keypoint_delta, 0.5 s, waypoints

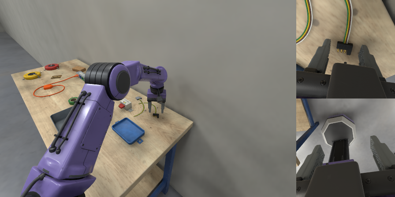R 341 219 76, 0 100 0, 78 0 -63, 94. L 45 485 595, 0 100 0, 100 0 -9, 58. Base. Head 39 34. Camera 522, 0 57 82, 100 0 0

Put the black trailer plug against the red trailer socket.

R500500500 L500521500500501501500501501 B500500500 E499499
